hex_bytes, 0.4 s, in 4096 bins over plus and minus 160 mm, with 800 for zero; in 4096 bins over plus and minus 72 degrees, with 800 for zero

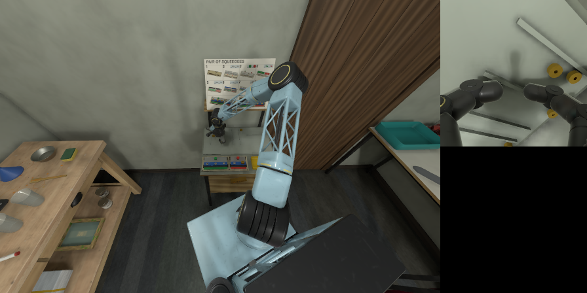R -13 882 794, 1 98 20, -55 -16 82, 24, tips 0 -25 158, 30 124 157, 0 22 160, -30 122 160. Camera 936, 0 78 63, 100 0 0

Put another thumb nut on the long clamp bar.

829AB088D7BC7D94F8D7A800800800800800800800800800800800800
